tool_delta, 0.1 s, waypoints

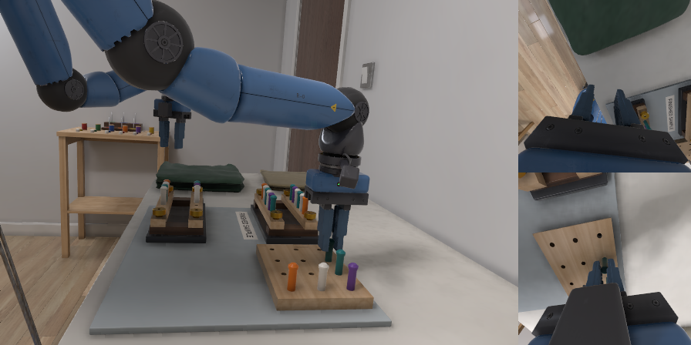R 138 224 612, 0 100 0, 99 0 15, 14. L -242 128 1070, 0 100 0, 93 0 -37, 38. Base. Camera 1067, 1 18 98, 100 -7 0

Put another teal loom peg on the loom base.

R502499478500500501486 L499500500500500502500 B500499500
